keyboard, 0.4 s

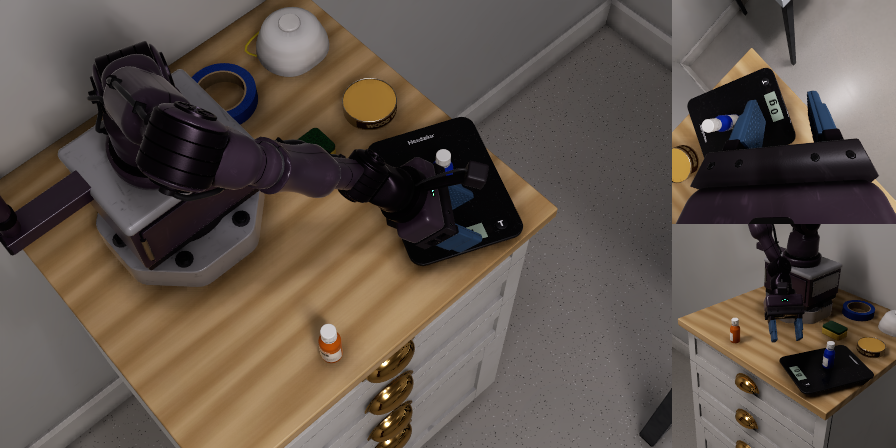R 99 1071 614, 68 73 7, 10 0 -99, 54. Camera 1197, -5 87 50, 100 6 0

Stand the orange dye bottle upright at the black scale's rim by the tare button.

> a72 f5 s56 e8
